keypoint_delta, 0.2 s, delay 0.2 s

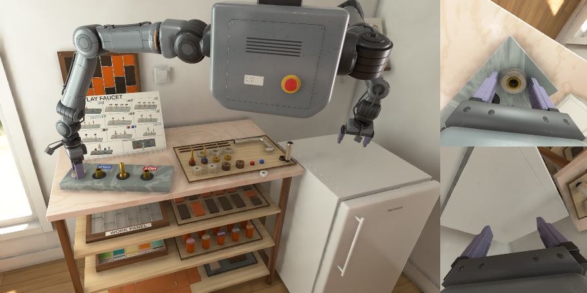R 594 578 1145, 11 88 46, -97 0 23, 94. L -564 716 1048, 0 100 0, -59 0 81, 65. Base. Camera 766, 2 48 88, 100 -4 0

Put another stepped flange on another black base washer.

L503486501 B500500500
